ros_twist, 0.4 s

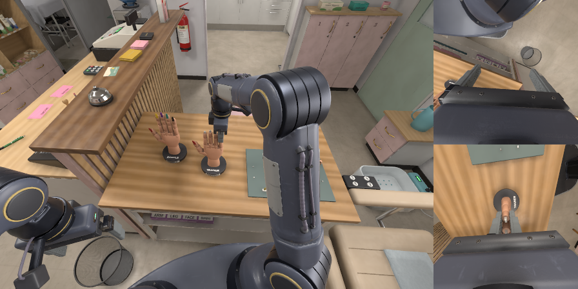R 520 -173 203, 0 0 -100, -93 36 0, 16. L 221 214 292, 0 0 -100, 0 100 0, 110. Camera 46 -21 738, 63 -18 -76, -27 -96 0

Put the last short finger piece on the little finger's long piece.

right_twist: {linear: {x: 0.000, y: -0.001, z: 0.001}, angular: {x: 0.00, y: 0.00, z: 0.00}}
right_gripper: {position: 0.028}
left_twist: {linear: {x: 0.001, y: 0.000, z: 0.000}, angular: {x: 0.00, y: 0.00, z: 0.00}}
left_gripper: {position: 0.110}
